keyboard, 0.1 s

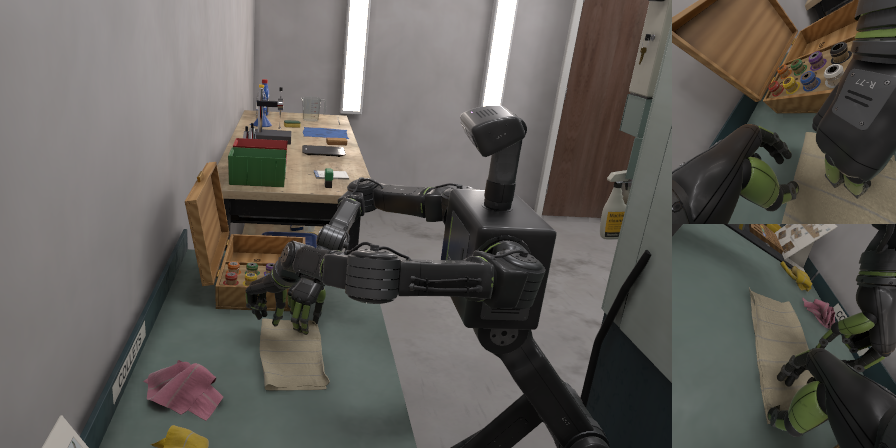R -17 776 1351, -1 100 0, -53 0 -85, 39, tips 15 20 125, 24 73 125, 6 74 125, -10 40 66, -21 39 60. L -115 731 1296, -1 100 0, 75 1 -66, 32, tips 15 -23 124, 24 -70 126, 7 -70 125, -10 -40 66, -21 -40 60. Base. Camera 792, 2 35 94, 100 -7 0

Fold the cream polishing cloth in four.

R> x1 thumb 0 2 0
